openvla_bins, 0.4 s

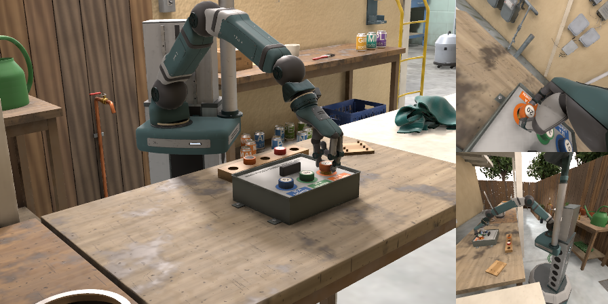R 230 28 1308, 2 96 30, 60 22 -77, 16, tips 16 25 125, 16 69 125, 7 45 69. Base. Camera 511, -3 -95 -30

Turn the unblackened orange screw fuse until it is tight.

128 128 128 128 128 128 63 121 114 130 129 142 130 128 128 128 128 128 128
